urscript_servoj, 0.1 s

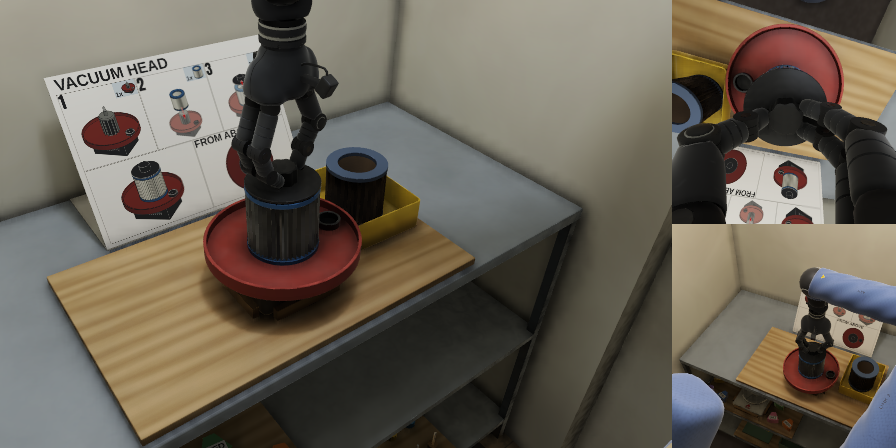R joints 121 19 -116 102 -68 25 70, 746 -12 233, 0 0 -100, -20 98 0, 32, tips 0 -28 175, 15 27 178, -15 26 177. Torso joints 616. Base. Camera 116 386 679, 63 -50 -59, -59 -80 5
servoj([2.1136, 0.3243, -2.0326, 1.7801, -1.1952, 0.4447, 1.2164])
rq_move(201)
set_thumb([0.000, -0.028, 0.175])
set_index([0.015, 0.027, 0.178])
set_middle([-0.015, 0.026, 0.177])
set_torso([0.616])
set_base([0.000, 0.000, 0.0000])

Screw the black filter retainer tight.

servoj([2.0806, 0.3332, -1.9820, 1.7740, -1.2519, 0.4266, 1.6051])
rq_move(226)
set_thumb([0.000, -0.001, 0.164])
set_index([0.015, 0.005, 0.169])
set_middle([-0.015, 0.006, 0.170])
